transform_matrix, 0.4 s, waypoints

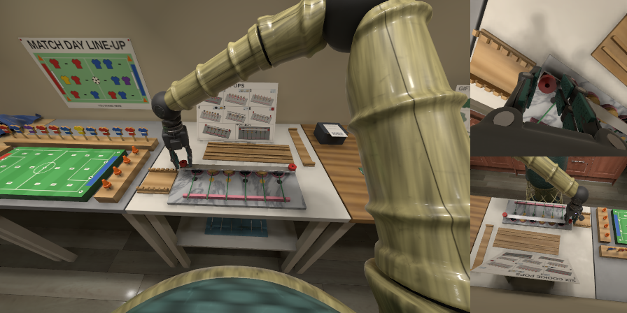R 594 234 72, 0 0 -100, 30 -95 0, 39. Camera 134 4 503, 75 3 -66, 4 -100 0
matrix: 0.954 0.299 0.001 0.594 0.299 -0.954 0.002 0.234 0.002 -0.001 -1.000 0.072; gripper: 0.039

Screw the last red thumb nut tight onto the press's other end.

matrix: 0.366 0.930 0.000 0.594 0.930 -0.366 -0.002 0.235 -0.001 0.001 -1.000 0.073
